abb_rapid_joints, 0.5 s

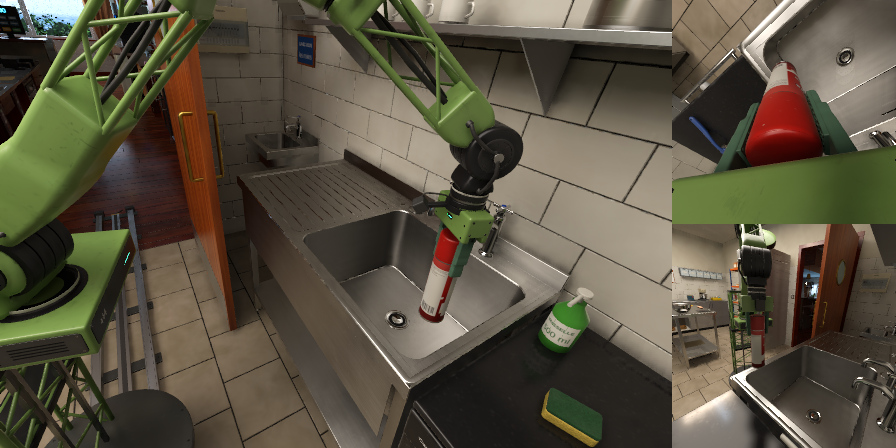R joints 16 38 92 0 50 -10, 871 -236 235, 0 0 -100, 11 99 0, 56. Torso joints 733. Base. Camera 485 -643 622, 28 80 -52, 95 -29 7
MoveAbsJ [16.2,37.9,91.7,-0.1,50.4,-9.7], vmax, fine, tool0;
g_MoveTo 56.0;
Set_torso [733.0];
Set_base [0.0,0.0,0.0];

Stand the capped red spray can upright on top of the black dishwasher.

MoveAbsJ [16.1,37.7,91.8,-0.2,50.4,-9.6], vmax, fine, tool0;
g_MoveTo 46.3;
Set_base [18.5,-70.3,-3.3];
